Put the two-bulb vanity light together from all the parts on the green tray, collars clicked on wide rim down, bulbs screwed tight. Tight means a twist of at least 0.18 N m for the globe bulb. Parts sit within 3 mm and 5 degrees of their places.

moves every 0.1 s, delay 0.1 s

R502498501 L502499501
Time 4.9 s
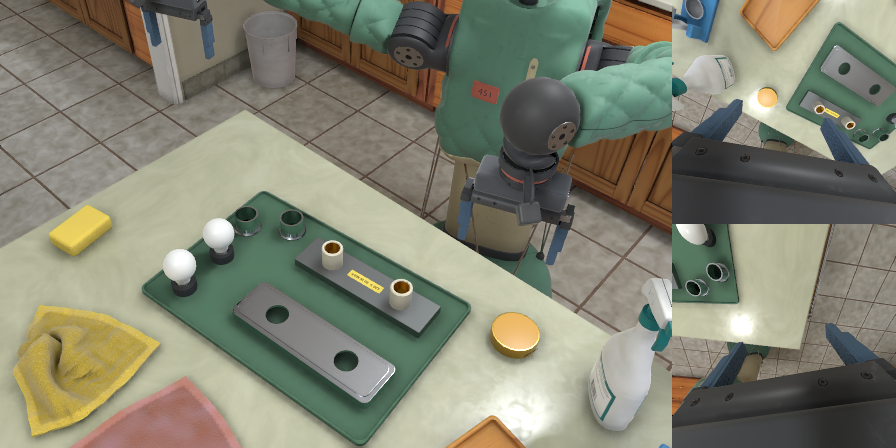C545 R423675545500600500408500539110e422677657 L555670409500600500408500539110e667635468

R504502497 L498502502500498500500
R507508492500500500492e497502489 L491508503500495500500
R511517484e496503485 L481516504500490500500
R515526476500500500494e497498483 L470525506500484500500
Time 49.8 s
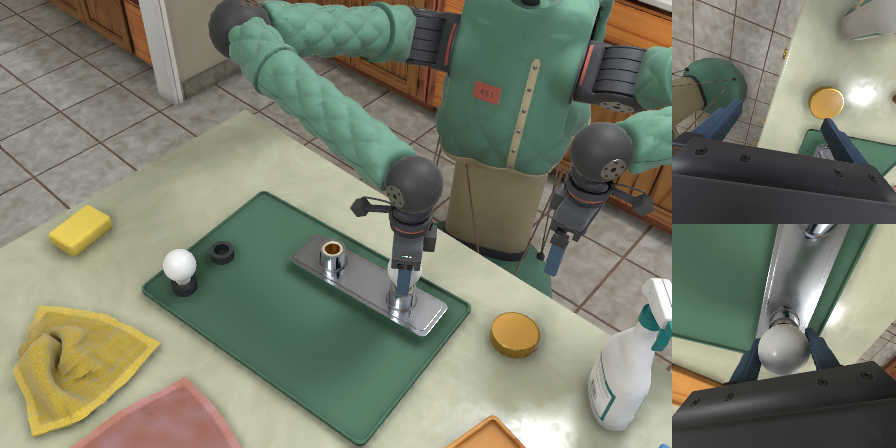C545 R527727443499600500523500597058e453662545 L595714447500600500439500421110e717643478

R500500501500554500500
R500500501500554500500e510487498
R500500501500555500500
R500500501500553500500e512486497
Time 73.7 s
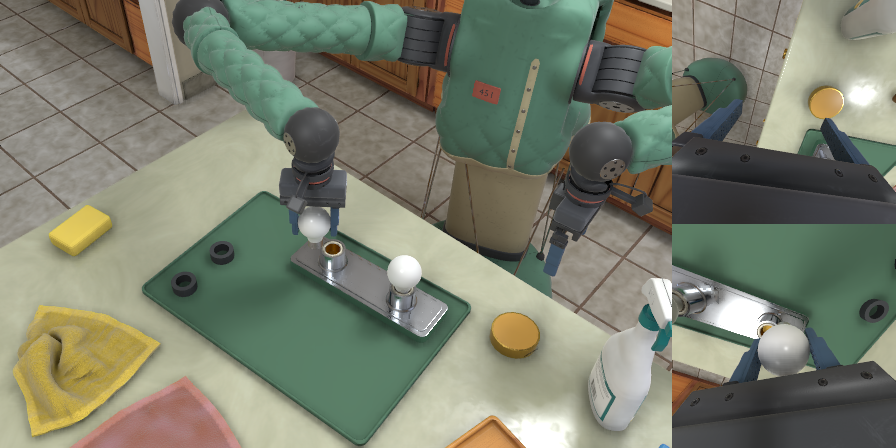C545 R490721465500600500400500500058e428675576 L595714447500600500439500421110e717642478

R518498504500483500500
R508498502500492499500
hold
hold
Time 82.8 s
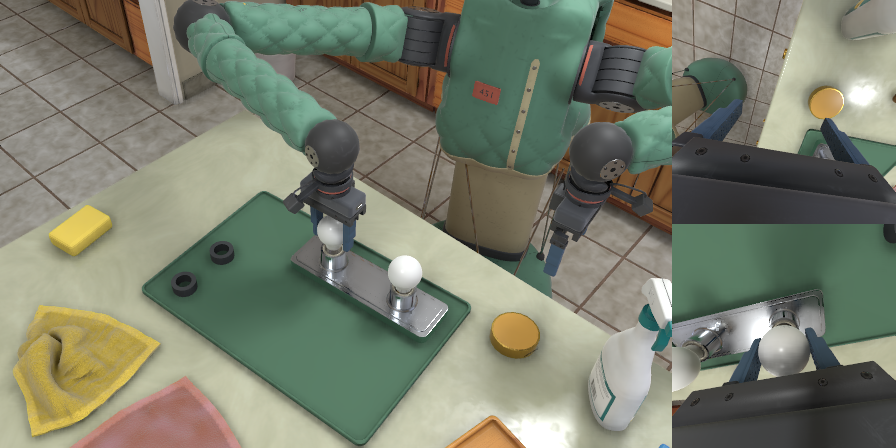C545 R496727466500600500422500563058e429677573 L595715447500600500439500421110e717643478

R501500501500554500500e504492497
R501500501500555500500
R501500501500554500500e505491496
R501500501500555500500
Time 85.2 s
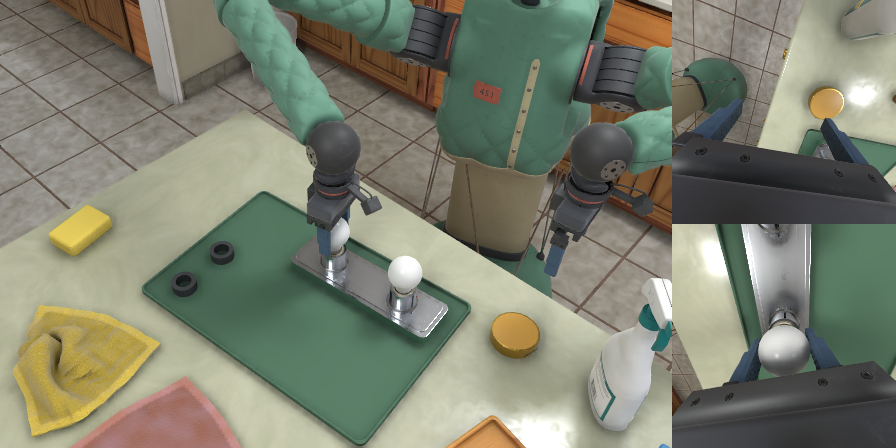C545 R496728466500600500449500414058e444642578 L595715447500600500439500421110e717643478

hold
hold
hold
hold
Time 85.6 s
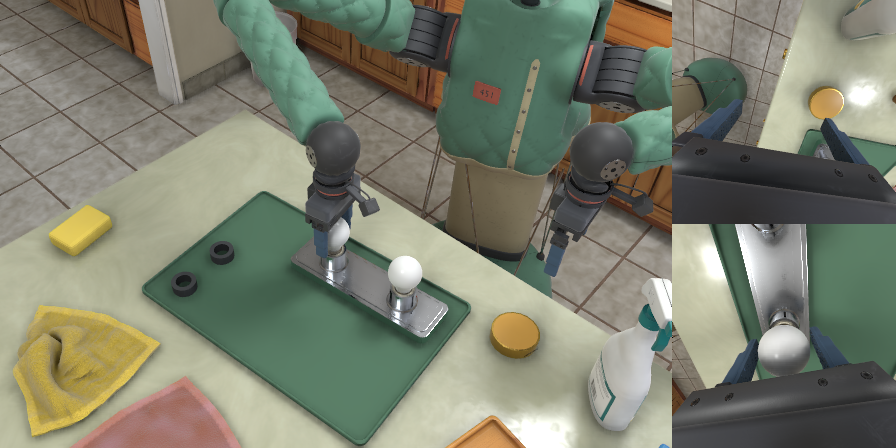C545 R496728466500600500447500415071e444641578 L595715447500600500439500421110e717643478

hold
R501498501500496500500
R501498501500477500500
R500498501500456500500
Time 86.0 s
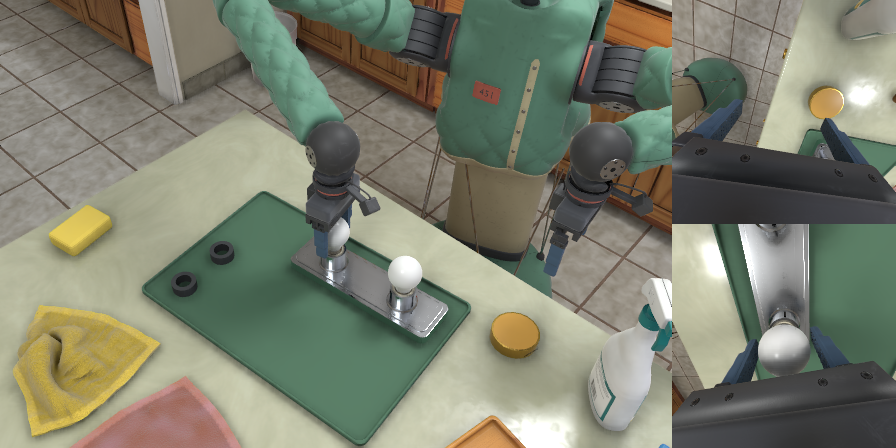C545 R496728466500600500453500412071e444642578 L595714447500600500439500421110e717643478

R499498501499445500500e489522493
R499499501499442500500
R500498502500443500500
R500499502500443500500e493520492
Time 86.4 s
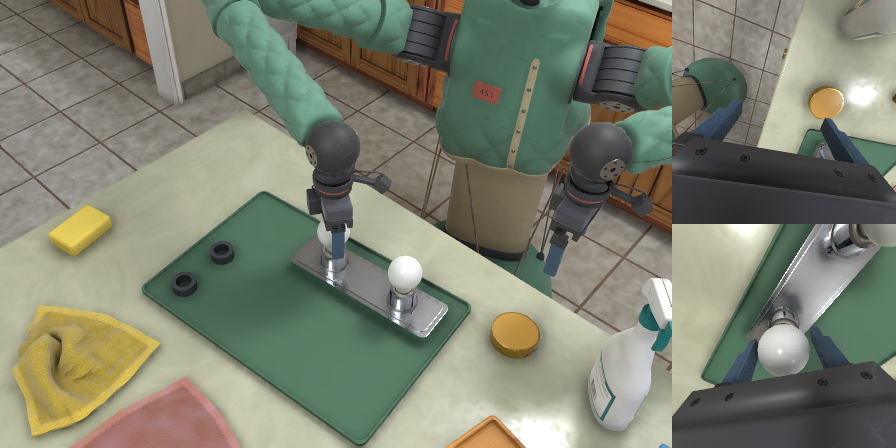C545 R496728466500600500530500404071e439649577 L595714447500600500439500421110e717643478

R501499501500443500500
R501498501500444500500
R500499501500443500500e494519492
R500499501500443500500
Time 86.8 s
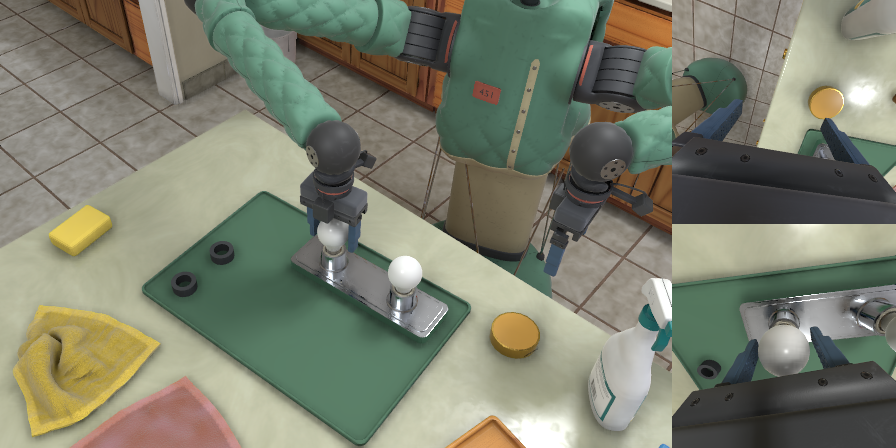C545 R496728466500600500590500457071e436657577 L595714447500600500439500421110e717643478

R500499501499442500500e495517493
R500499501500443499500
R501498501500442500500e497516492
R500499501500443500500
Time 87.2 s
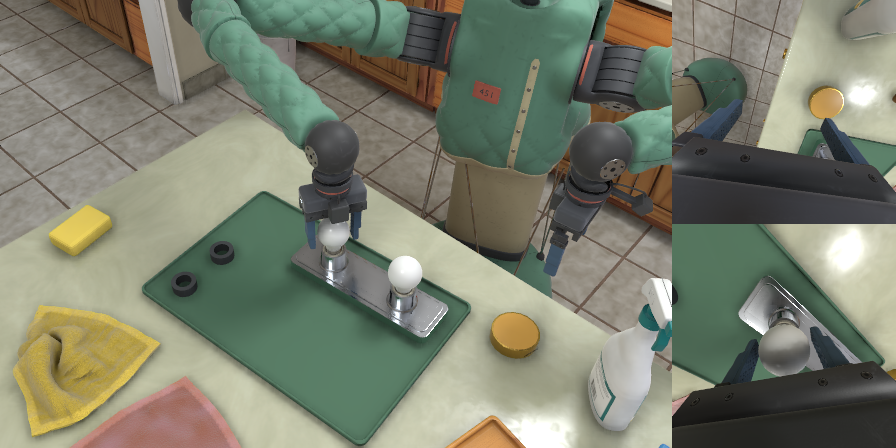C545 R496728466500600500592500539071e433663576 L595714447500600500439500421110e717642478

R500498501500444500500e497515493
R500499501500444500500
R501499501500442500500e498513493
R501500501500443500500
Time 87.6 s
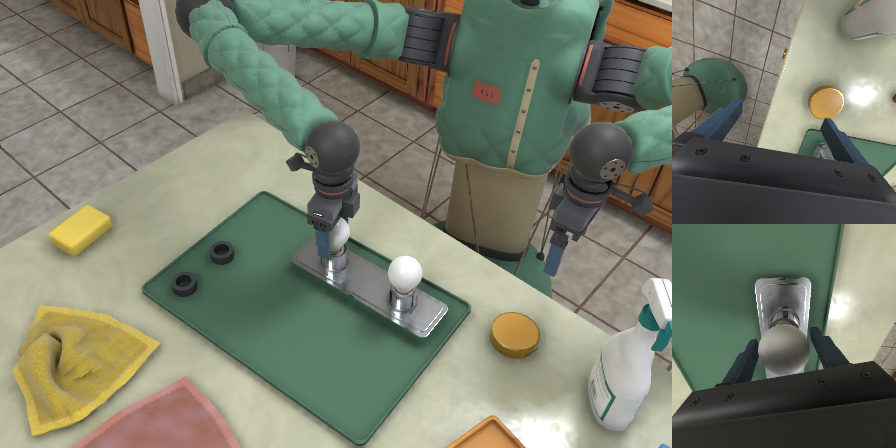C545 R496728466500600500533500595071e431669575 L595714447500600500439500421110e717643478

R501498501500444500500e498513494
R500499501500442500500
R500498501500442500500e499513493
R500499501500448500500
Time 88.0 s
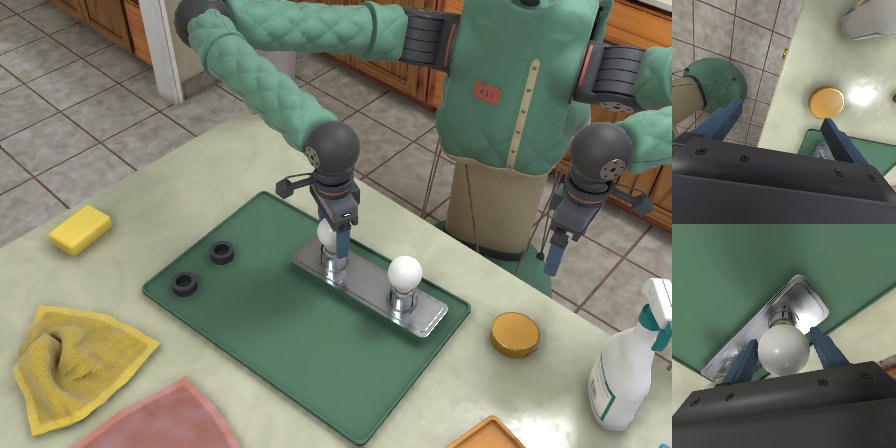C545 R496728466500600500452500588071e430674574 L595715447500600500439500421110e717643478

R501498501500466500500
hold
hold
R500499501500500500469
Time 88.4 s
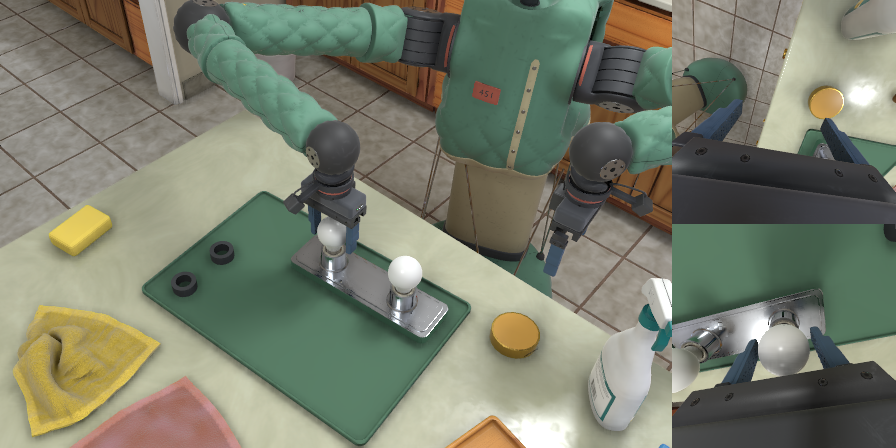C545 R496728466500600500421500562071e429677573 L595714447500600500439500421110e717643478

hold
hold
hold
hold
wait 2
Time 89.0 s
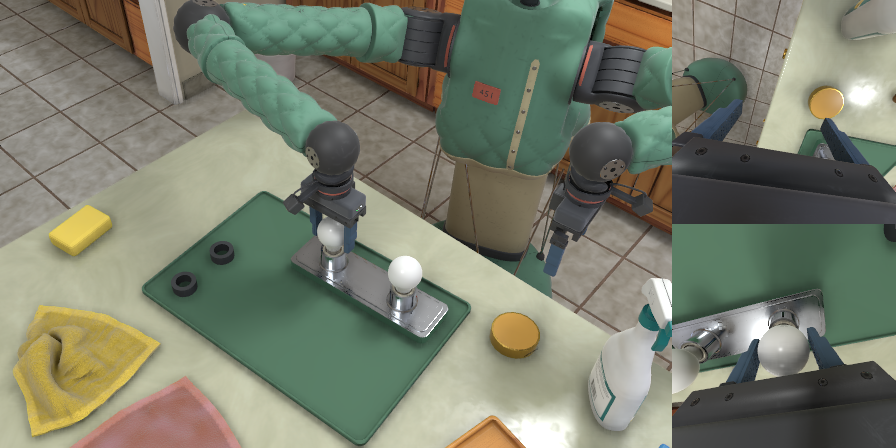C545 R496728466500600500421500561059e429677573 L595715447500600500439500421110e717643478

hold
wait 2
R501499502500523500500e502497497
R501500502500545500500
R501500501500554500500e504491497
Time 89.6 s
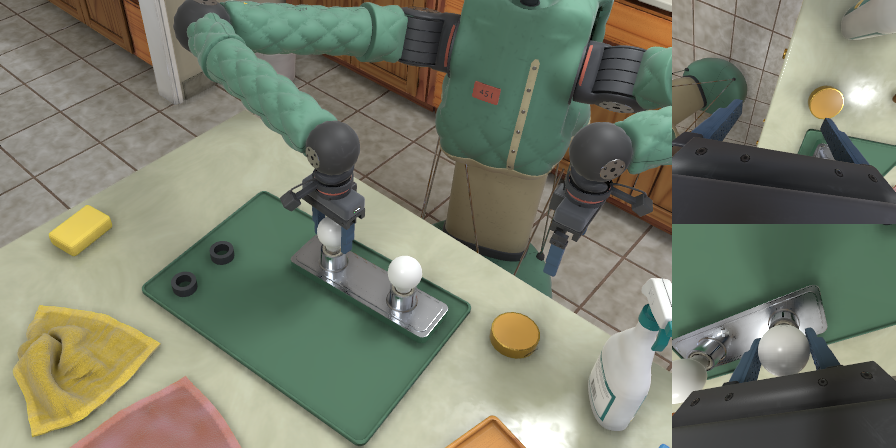C545 R496728466500600500436500577058e429676574 L595714447500600500439500421110e717643478

R501500501500554500500
R501500501500554500500e504492497
R500500501500555500500
R501500501500555500500e505490497
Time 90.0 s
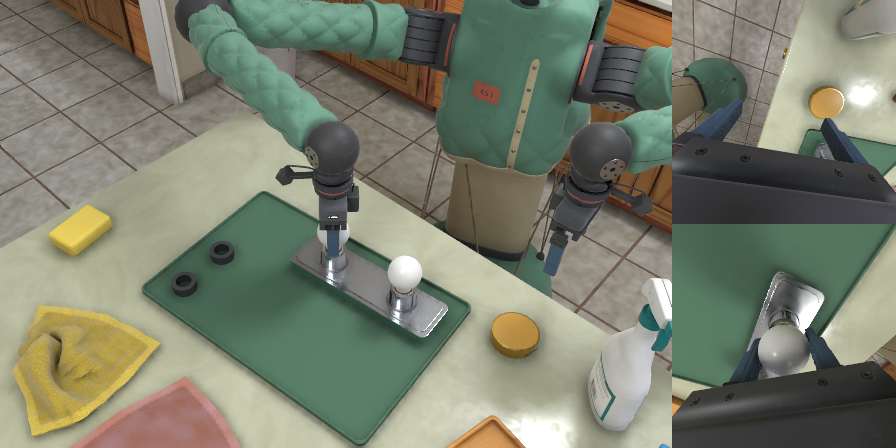C545 R496728466500600500510500600058e430672574 L595715447500600500439500421110e717643478

R500500501500555500500
R501500501500554500500
R500500501500554500500e506490496
R500500501500554500500
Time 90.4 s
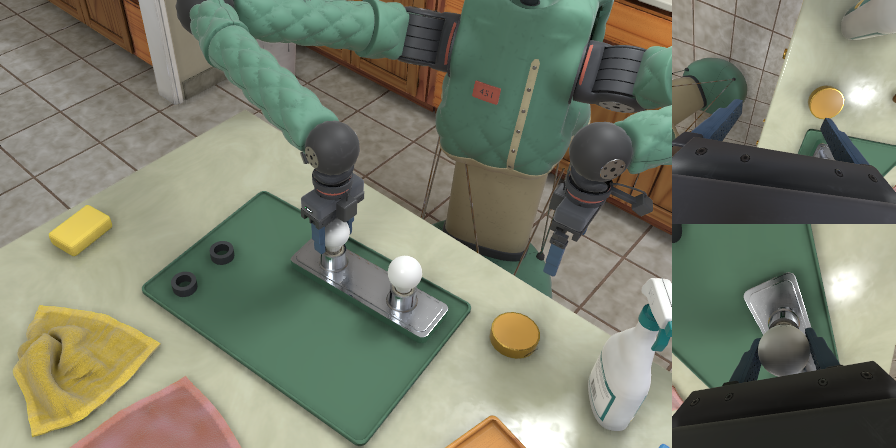C545 R496728466500600500578500562058e432667575 L595715447500600500439500421110e717643478

R500500501500555500500
R500500501500556500500e507489496
R500500501500554500500
R500500500500555500500e508487495
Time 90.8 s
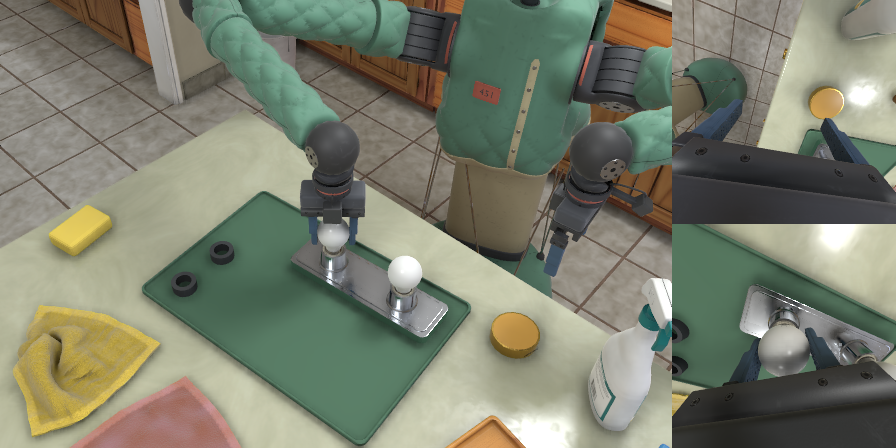C545 R496728466500600500599500487058e434661576 L595715447500600500439500421110e717643478

R500500500500554500500
R500500501500554500500e509487495
R500500501500554500500
R500500501500554500500e510486495
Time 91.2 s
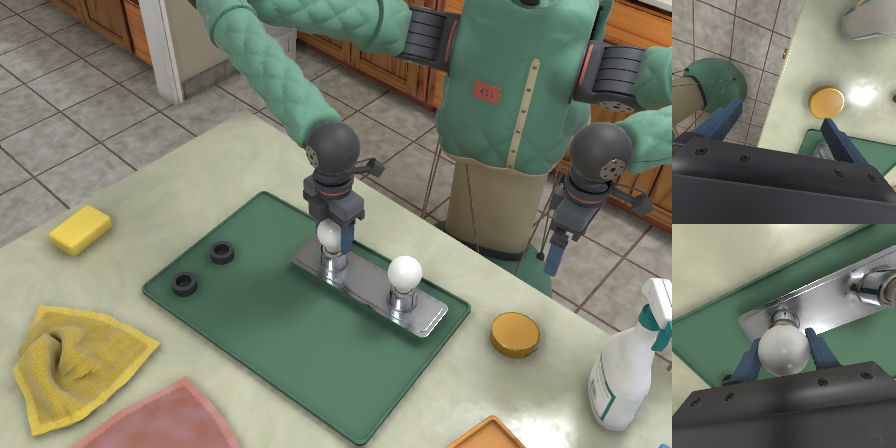C545 R496728466500600500560500420058e437655577 L595715447500600500439500421110e717643478

R500500501500555500500
R500500501500554500500e511485494
R500500501500553500500
R500500501500542500500
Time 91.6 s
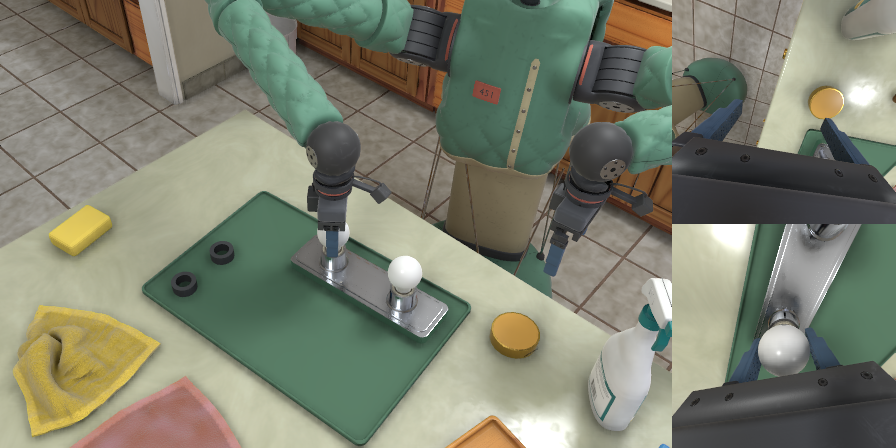C545 R496729466500600500484500401058e440648577 L595714447500600500439500421110e717643478

R500500501500531500513e509491494
R500500501500517500500
hold
hold
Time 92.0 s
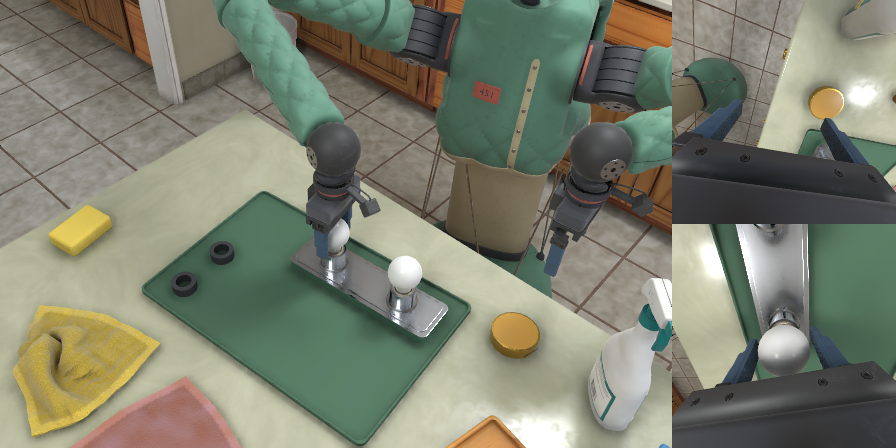C545 R496729466499600500448500415071e444643577 L595715447500600500439500421110e717643478

R500498502500496500500
R500497502500477500500
R500497501500456500500
R500498501500445499500e490522493
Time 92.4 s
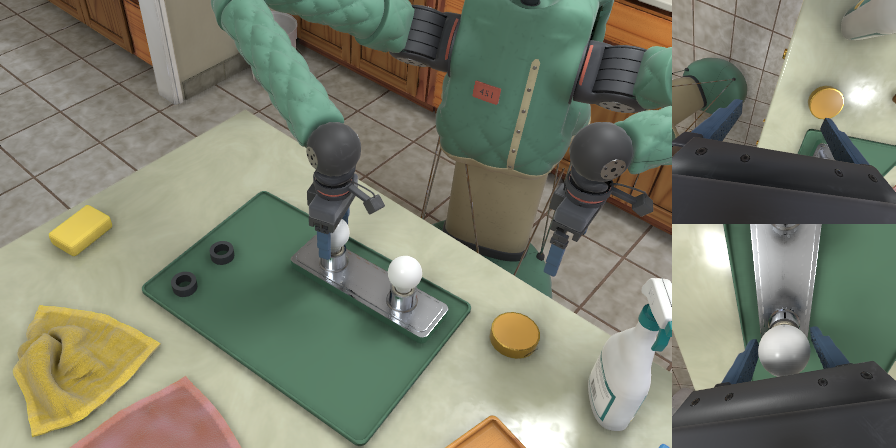C545 R496729466499600500469500405071e443644577 L595714447500600500439500421110e717643478

R500499501500444499500
R500499501499444500500
R500499501499443500500e492520492
R500499502500442500500
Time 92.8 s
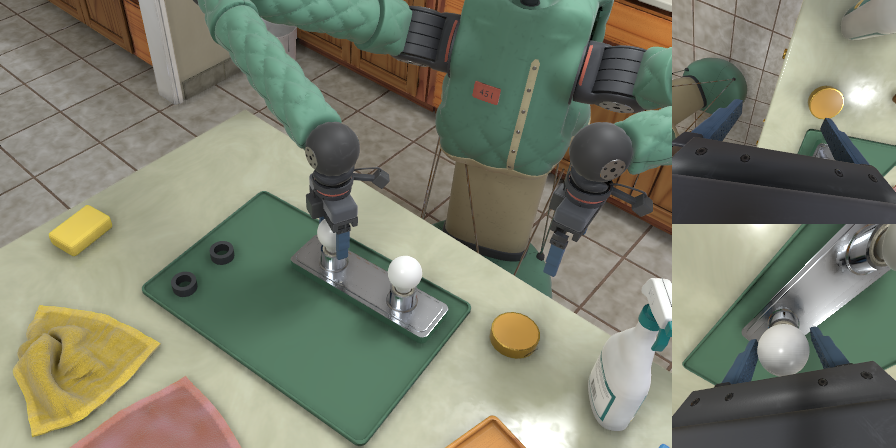C545 R496729466500600500549500413071e438653577 L595715447500600500439500421110e717643478

R500499501500444500500
R500499501500443500500e495518492
R500499501499443500500
R501498501499444500500
